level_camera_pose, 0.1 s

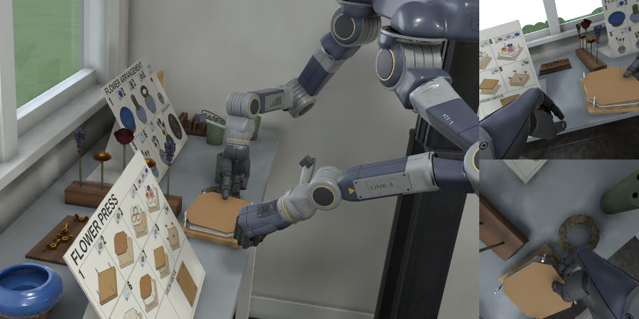R 23 676 1443, -4 56 -83, -3 83 56, 2, tips 14 36 124, 23 54 126, 6 53 126, -10 43 56, -22 42 51. L 82 657 1202, -7 91 40, 100 7 2, 0, tips 14 -38 125, 16 -55 126, 6 -43 74, -10 -40 66, -22 -39 60. Base. Camera 730, 3 37 93, 100 -9 0
R506669611496556417497583556002t500500500i500500500m500500500r500500500l500500500 L520664550493591540600507502000t500500500i500500500m500500500r500500500l500500500 B500500500

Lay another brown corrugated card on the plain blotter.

R506668611496556417497583556008t500497500i500504500m500503500 Li499500500
